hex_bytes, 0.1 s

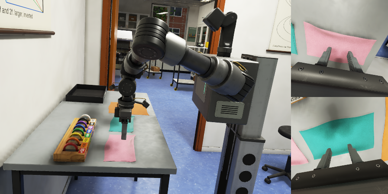R -73 402 1205, 0 100 1, -2 -1 100, 48. L -56 402 921, 0 100 0, 5 0 -100, 48. Base. Camera 464, 2 25 97, 100 -9 0

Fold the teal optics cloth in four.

7FC8058368008008008F78008008008008008008FC800800800
